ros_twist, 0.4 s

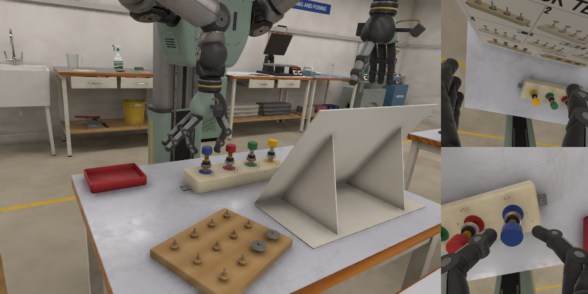R 385 -230 109, 0 1 -100, -34 -94 -1, 43, tips 0 -31 145, 23 104 128, 0 30 147, -23 104 128. L 620 94 312, 0 0 -100, 0 -100 0, 126, tips 0 76 145, 23 -74 147, 0 -74 147, -23 -74 147. Base. Camera 982 -713 357, -71 63 -30, 65 76 7

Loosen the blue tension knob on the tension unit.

right_twist: {linear: {x: -0.004, y: 0.001, z: 0.001}, angular: {x: -0.01, y: 0.02, z: -2.03}}
right_gripper: {position: 0.043}
right_thumb: {thumb_x: 0.000, thumb_y: 0.000, thumb_z: 0.000}
right_index: {index_x: 0.000, index_y: 0.000, index_z: 0.000}
right_middle: {middle_x: 0.000, middle_y: 0.000, middle_z: 0.000}
right_ring: {ring_x: 0.000, ring_y: 0.000, ring_z: 0.000}
left_twist: {linear: {x: 0.000, y: -0.001, z: 0.000}, angular: {x: 0.00, y: 0.00, z: 0.00}}
left_gripper: {position: 0.126}
left_thumb: {thumb_x: 0.000, thumb_y: 0.000, thumb_z: 0.000}
left_index: {index_x: 0.000, index_y: 0.000, index_z: 0.000}
left_middle: {middle_x: 0.000, middle_y: 0.000, middle_z: 0.000}
left_ring: {ring_x: 0.000, ring_y: 0.000, ring_z: 0.000}
cmd_vel: {linear: {x: 0.000, y: 0.000}, angular: {z: 0.000}}
